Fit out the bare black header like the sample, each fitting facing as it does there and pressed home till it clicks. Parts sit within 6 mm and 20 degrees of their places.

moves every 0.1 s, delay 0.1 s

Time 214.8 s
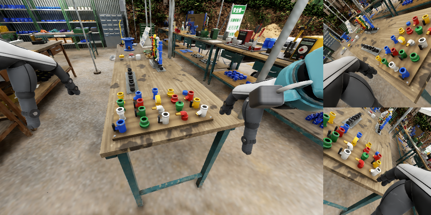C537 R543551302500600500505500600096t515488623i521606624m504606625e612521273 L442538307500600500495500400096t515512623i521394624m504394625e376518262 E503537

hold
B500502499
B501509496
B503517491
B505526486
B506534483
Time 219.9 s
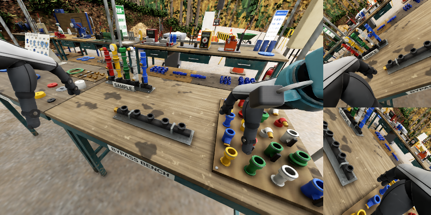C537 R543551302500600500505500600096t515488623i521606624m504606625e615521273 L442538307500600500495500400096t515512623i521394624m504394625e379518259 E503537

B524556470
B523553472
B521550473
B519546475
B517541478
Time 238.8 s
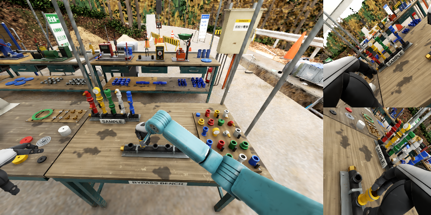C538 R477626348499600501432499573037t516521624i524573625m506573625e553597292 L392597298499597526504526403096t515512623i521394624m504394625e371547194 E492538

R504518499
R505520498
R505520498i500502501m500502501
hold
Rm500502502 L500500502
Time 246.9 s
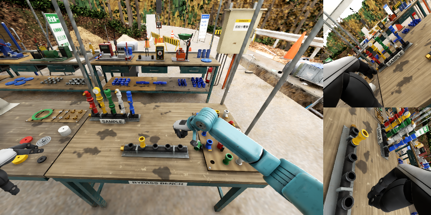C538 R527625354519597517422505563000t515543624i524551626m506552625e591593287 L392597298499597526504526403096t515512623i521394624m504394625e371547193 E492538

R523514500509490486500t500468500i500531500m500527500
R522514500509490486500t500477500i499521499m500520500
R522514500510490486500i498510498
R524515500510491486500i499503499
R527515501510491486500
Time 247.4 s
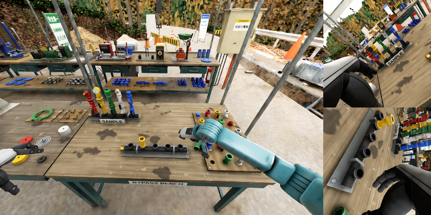C538 R540632354538584538415516550057t515511625i524583625m507582626e599591283 L392597298499597526504526403096t515512623i521394624m504394625e371547193 E492538

R528516501509491487500
R529517501508492489500
R523513500506494492500
R511506500
hold
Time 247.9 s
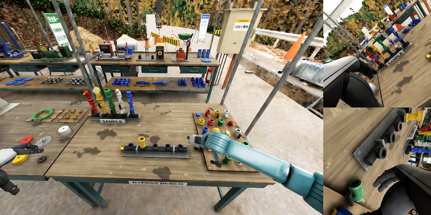C538 R554639355546569555413526541058t515510625i524584625m507583626e607589276 L392597298499597526504526403096t515512623i521394624m504394625e371547193 E492538

hold
R500500500
hold
R501505500501500502500
R501513500503501507500
R501521499503501509500
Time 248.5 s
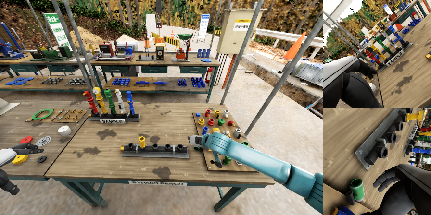C538 R554640356546570555412525541058t515510625i524584625m507583626e608589275 L392597298499597526504526403096t515512623i521394624m504394625e371547193 E492538

R501525499502500507500
R500523499501500504500
R500518499
R500511500
hold
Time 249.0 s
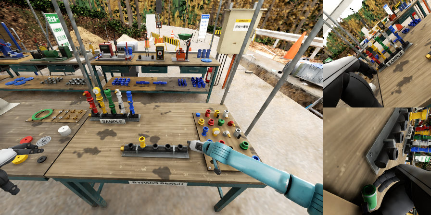C538 R554651355539572557411515543058t515510625i524584625m507583626e607593271 L392597298499597526504526403096t515512623i521394624m504394625e371547193 E492538

hold
hold
Rt500505500i500495500m500495500
hold
Rt500505500i500495500m500495500
Rt500504500i500495500m500495500
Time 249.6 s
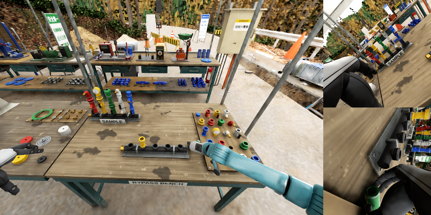C538 R554652355539572557411515543051t515513625i524580625m507579626e606593270 L392597298499597526504526403096t515512623i521394624m504394625e371547193 E492538

Rt500504500i500495500m500494500
Rt500499500i499500500m500494500
Ri500501500m500494500
Rt500503499i500498499m500499499
Rt501510499i500495500m500498499
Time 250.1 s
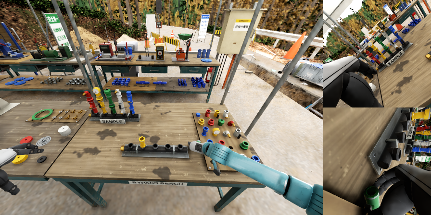C538 R554652355539572557411515543046t515514625i524578626m507572626e606593270 L392597298499597526504526403096t515512623i521394624m504394625e371547193 E492538

Rt501515498i499493499m500496498
Rt501514498i499493499m500494498
Rt501514498i499492499m500493498
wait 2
R500486500
R500473500
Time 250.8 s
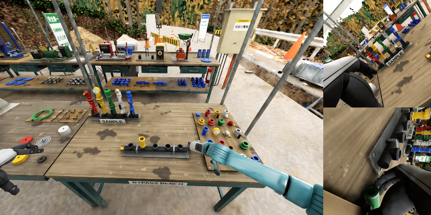C538 R554652355539572557411515543043t515516624i524576625m507572625e606593270 L392597298499597526504526403096t515512623i521394624m504394625e371547193 E492538

R500478500
R500492500
hold
hold
hold
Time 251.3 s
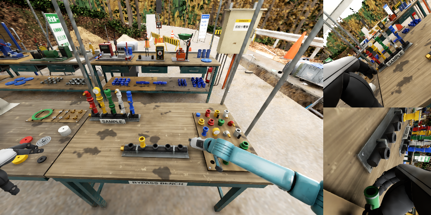C538 R554644355539572557411515542043t515516624i524576625m507572625e609590271 L392597298499597526504526403096t515512623i521394624m504394625e371547193 E492538

Re498504497
Re493513490
Re488520484
Re484523482
Re481524481
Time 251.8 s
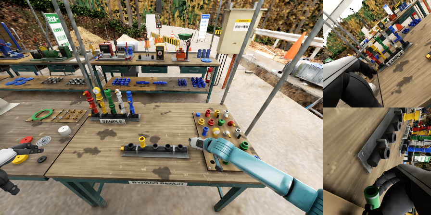C538 R554644355539572557411515542043t515516624i524576625m507572625e606595268 L392597298499597526504526403096t515512623i521394624m504394625e371547193 E492538

Re478524481
Re475523482
Re472522483
Re474518486
hold
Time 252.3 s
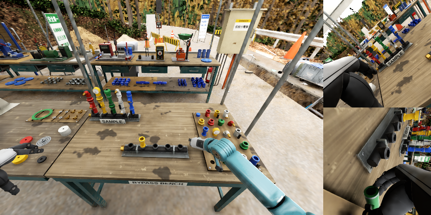C538 R554644355539572557411514542043t515516624i524576625m507572625e594607259 L392597298499597526504526403096t515512623i521394624m504394625e371547193 E492538

hold
hold
hold
R499492486
R499485473
R498486471498503504500
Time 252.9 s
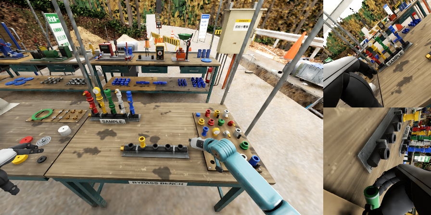C538 R554644355539572557411515542043t515516624i524576625m507572625e591609255 L392597298499597526504526403096t515512623i521394624m504394625e371547193 E492538

R498490477496507509500e498504482
R498494485494509512500e494505487
R500496491493509514500e494503493
R501497494493510514500e495502496
R502497495493510514500e495503496
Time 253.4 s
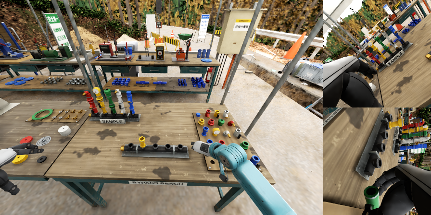C538 R553638342532582547414504551043t515516624i524576625m507572625e592611247 L392597298499597526504526403096t515512623i521394624m504394625e371547193 E492538

R502498495493510514500e495503496
R502498495493510514500
R502498495493510514500
R503498496492510514500
R504498496492510514500
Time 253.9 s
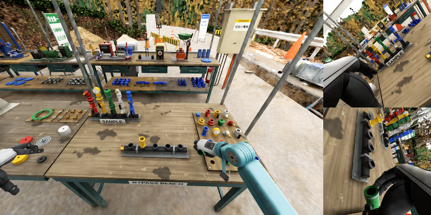C538 R553638339517594531426491567043t515516624i524576625m507572625e589612245 L392597298499597526504526403096t515512623i521394624m504394625e371547193 E492538

R504498496493510514500
R504499496493510514500
R505499497493510514500
R505499497493511514500
R505499496493511514500
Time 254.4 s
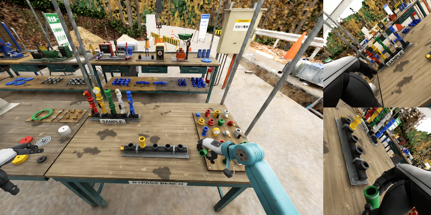C538 R554637336496598517443484580043t515516624i524576625m507572625e587613243 L392597298499597526504526403096t515512623i521394624m504394625e371547193 E492538

R506500496493510514500
R506500497493509514500
R507500497493510514500
R507500497493510514500e492503496
R507500497493510514500
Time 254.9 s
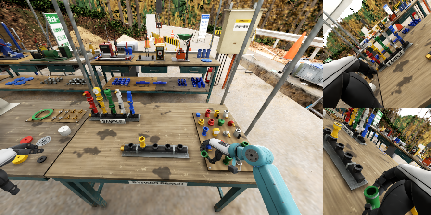C538 R557637334472596507463483591043t515516624i524576625m507572625e585614241 L392597298499597526504526403096t515512623i521394624m504394625e371547193 E492538

R507500498493510514500
R508500498493510514500
R508500497493510514500
R509501497492510514500
R509501498492510515500
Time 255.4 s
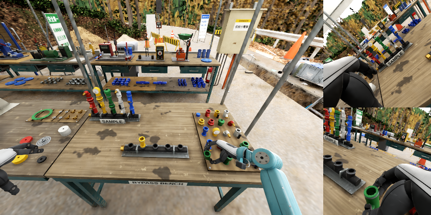C538 R560636332449586502485488598043t515516624i524576625m507572625e581615239 L392597298499597526504526403096t515512623i521394624m504394625e371547193 E492538

R510501498493510515500
R512500498494510513500
R519500498495507509500
R524499498497503505500
R517499499
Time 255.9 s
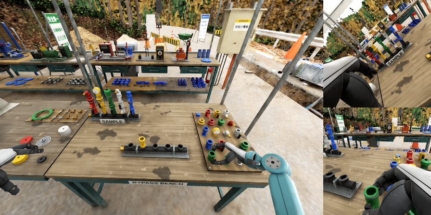C538 R566636331430572503503499600043t515516624i524576625m507572625e581615238 L392597298499597526504526403096t515512623i521394624m504394625e371547193 E492538

R506500499
hold
R500500500
hold
R500502501
